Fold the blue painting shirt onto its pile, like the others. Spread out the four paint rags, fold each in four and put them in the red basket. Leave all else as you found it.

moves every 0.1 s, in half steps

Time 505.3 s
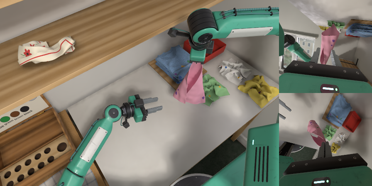C554 R546636387516594531524465591001e629599379 L511679366591523534465499594038e418684266

L534466489500490497500
L535466490500490497500e496468501
L536466492502490499497e496460505
L535466495503490498500e497460507
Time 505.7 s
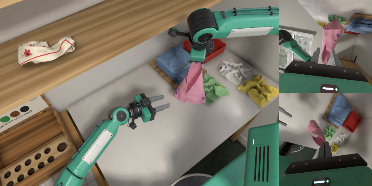C554 R546636387516594531524465591001e629599379 L518671364588522542458500591036e417677267

L537468496503490498500e501464512
Re497498502 L536470499500488497500e502456513
Re497504502 L536474502500488497500e504450517
L535474505502490499500e507446520
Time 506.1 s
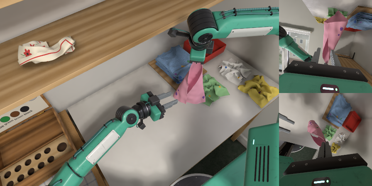C554 R546636387516594531524465591001e629599380 L526665364585519549450500587035e417668269

L535474507502490499500e511436522
L536476509502490499500e513430522
L534478510502492499500e515428521
L535478512502494499500e517438524
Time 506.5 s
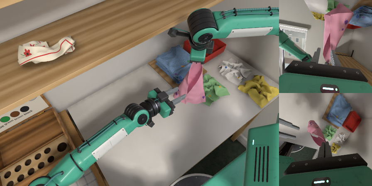C554 R546636387516594531524465591001e629599380 L533660366582518555445499583035e420653273

L538480515e522444531
L540482518e525450536
L542486522e530450540
L545494522e532456541
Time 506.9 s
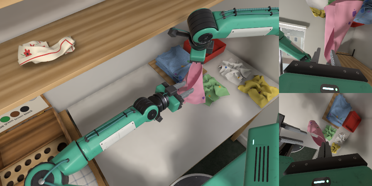C554 R546636387516594531524465591001e629599380 L541656371581517556444499583035e425641280

L546500524e536458543
L543504526e536464543
L541508523
L528514515
